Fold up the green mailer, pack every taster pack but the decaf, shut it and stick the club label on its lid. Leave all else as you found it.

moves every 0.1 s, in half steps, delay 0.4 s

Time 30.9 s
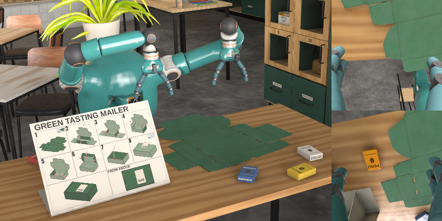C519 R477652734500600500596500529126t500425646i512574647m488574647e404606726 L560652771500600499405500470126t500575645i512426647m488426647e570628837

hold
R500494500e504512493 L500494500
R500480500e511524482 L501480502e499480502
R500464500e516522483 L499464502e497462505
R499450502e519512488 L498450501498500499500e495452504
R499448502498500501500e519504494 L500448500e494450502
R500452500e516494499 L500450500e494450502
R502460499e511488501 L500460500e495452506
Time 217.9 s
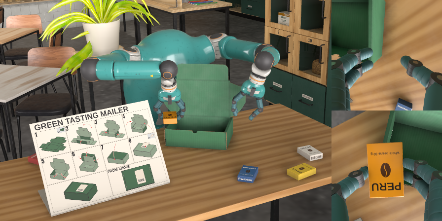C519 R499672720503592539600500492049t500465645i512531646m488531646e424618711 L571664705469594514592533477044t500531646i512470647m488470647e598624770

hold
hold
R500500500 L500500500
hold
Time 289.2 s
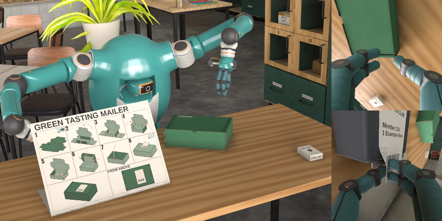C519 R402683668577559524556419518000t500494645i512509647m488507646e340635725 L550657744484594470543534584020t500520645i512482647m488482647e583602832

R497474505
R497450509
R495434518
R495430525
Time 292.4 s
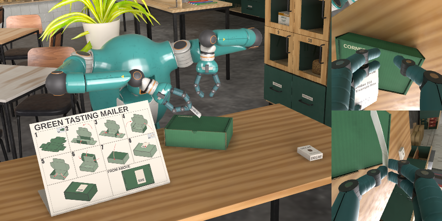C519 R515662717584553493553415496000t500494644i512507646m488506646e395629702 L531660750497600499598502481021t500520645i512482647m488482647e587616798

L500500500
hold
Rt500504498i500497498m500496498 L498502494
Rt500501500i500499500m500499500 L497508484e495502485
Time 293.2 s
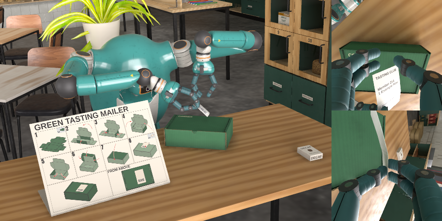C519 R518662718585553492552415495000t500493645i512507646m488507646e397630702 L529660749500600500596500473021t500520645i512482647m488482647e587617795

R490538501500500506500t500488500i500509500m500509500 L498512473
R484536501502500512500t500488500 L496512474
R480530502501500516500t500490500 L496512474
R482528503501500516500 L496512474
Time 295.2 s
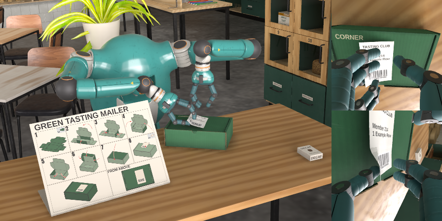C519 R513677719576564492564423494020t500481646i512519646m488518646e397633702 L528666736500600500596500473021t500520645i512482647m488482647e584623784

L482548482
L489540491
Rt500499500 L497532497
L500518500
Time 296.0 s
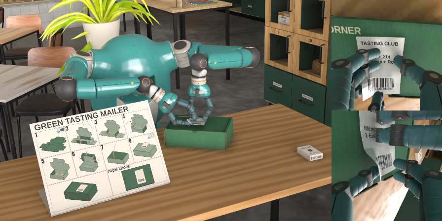C519 R513677719576564493564423494022t500479645i512519646m488518646e397633702 L523679731499600500597500474020t500520645i512482647m488482646e582630778

L501514502i500499500
Rt500502499 L501520502m500499500
Rt500502499
R498500499t500503499 L501520502t500500501i500499501
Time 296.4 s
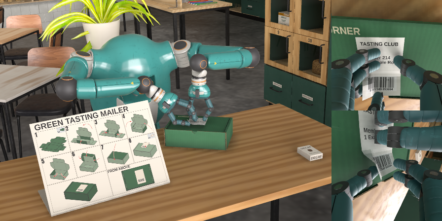C519 R513677719576564493564423494022t500479646i512519646m488518646e397633702 L523679731500600500597500474020t500520645i512482646m488482647e582630778

R496500499 Lt500499500i500501500m500501500
R491498498 Lt500495498i500504499m500504499
R487498498 Lt500491497i500507498m500507498
R485498498 Lt500489497i500508498m500508498
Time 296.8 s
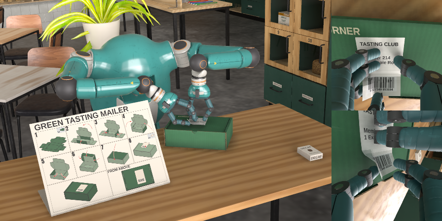C519 R513677719576564492564423494021t500480646i512519646m488518646e397633702 L523680731500600499597500474021t500520645i512482646m488482646e582630778

R480496498t500503499e479488500 Lt500491498m500507499
R479496500 Lt500496499m500503500
R485496500 Lt500502501i500499501m500499501
Lt500506502i500496502m500496502
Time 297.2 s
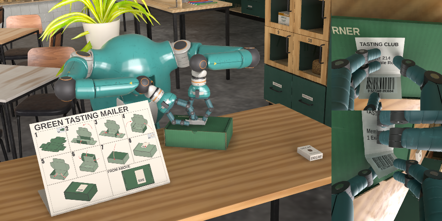C519 R511677719577564493564423494021t500480646i512519646m488518646e395633702 L523680731500600499597500474011t500514643i512486644m488486644e582631778

Lt500507503i500495503m500494502
Lt500508504i500494504m500494503
R496498499501500502500 Lt500508504i500493503m500493503
R498498499501500510500t500502498 Lt500508504i500493503
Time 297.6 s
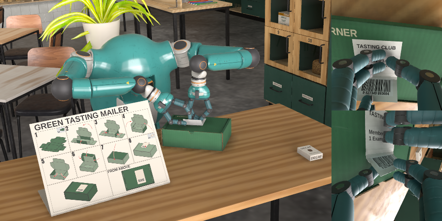C519 R508676719577564492563423494020t500481646i512519646m488518646e392632702 L523680731499600499596501474000t500508641i512490643m488491643e582631778

R498498501501500516500t500500499 Lt500508504i500493503
R502500501502500520500t500498500 Lm500493503
R502500499502500520500t500498501 Lt500509503
R502500499501500518500
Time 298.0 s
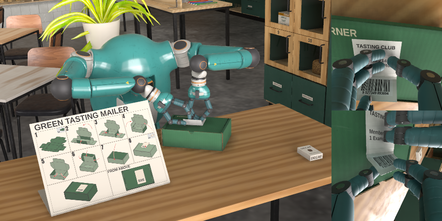C519 R508676719576565492564424493019t500482645i512519646m488518646e393630702 L523680731499600499597500474003t500510642i512490643m488489644e582631778

R502500499503500516500
R500500500502500514500 Li500493503
R500500500502500512500
R500500500
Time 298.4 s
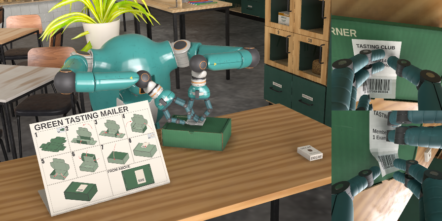C519 R507676719566575493574433493020t500481645i512519646m488518646e398624702 L523680731500600499597500474004t500510642i512489643m488489644e582631778

L503516503502500499500
hold
hold
Lt500507503
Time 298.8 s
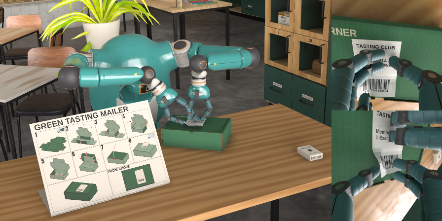C519 R507676719559581494580441492021t500481645i512519646m488518646e402621702 L523680731500600499597500474006t500512642i512489643m488489644e582631778

hold
R503502497
hold
hold
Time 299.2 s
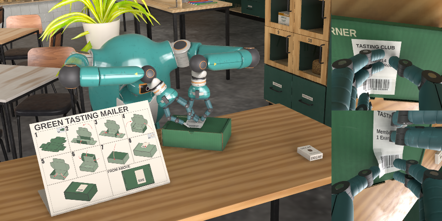C519 R507676719559581494580441492021t500481645i512519646m488518646e401621702 L523680731500600499597500474006t500512642i512489643m488489644e582631778

hold
R477488501e477486501
R452476500499500498500e446476502
R432462489499500490500
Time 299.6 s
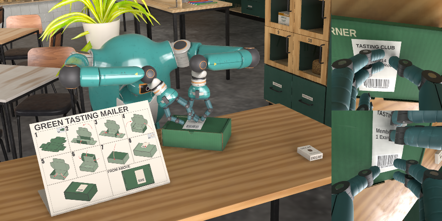C519 R507676719559581494580441492021t500481645i512519646m488518646e402621702 L523680731500600499597500474006t500512642i512489643m488489644e582631778

R423454479499498484500 L501516504
R414448472498498480500
R415446469497500478500
R422450471497500478500
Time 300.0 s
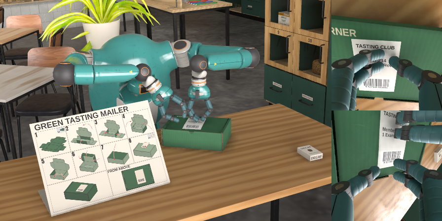C519 R499671719561579494578438492021t500481645i512519646m488518646e391618703 L523680731500600499597500474006t500512642i512488644m488488644e582630778

R437460477499500482500
R465478488501500489500
R490494495
R501500498
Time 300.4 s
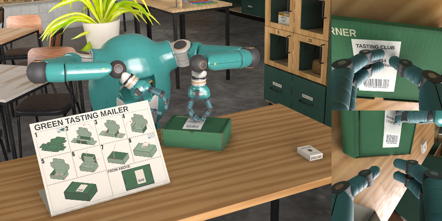C519 R481660713573568492567426494021t500481645i512519646m488518646e364616710 L523680731500600499597500474007t500512642i512489643m488488644e582630778

hold
L501514504
L501508504
L500504500
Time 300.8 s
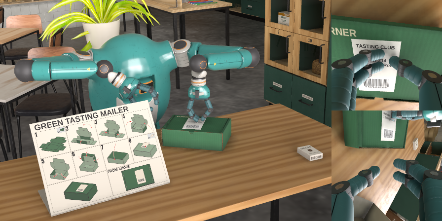C519 R476657711576564493564423493021t500481645i512519646m488518646e357616714 L523680731500600499597500474007t500512642i512488644m488488644e582630778

L496504478501500498500
L490506453499500496500
L488508439498500494500
L490506438498500494500
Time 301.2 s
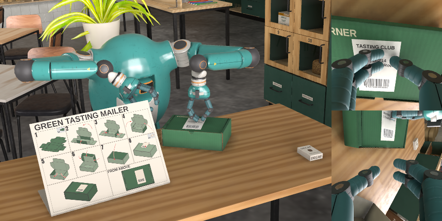C519 R476657711576564493564423493021t500481645i512519646m488518646e357616713 L523680731500600500597500474011t500515643i512487645m488487645e581630778

L502506445t500501501i500497501m500497501
L518506457499500496500t500501501i500496502m500496502
L497500509500500500500
Li500497502m500497501
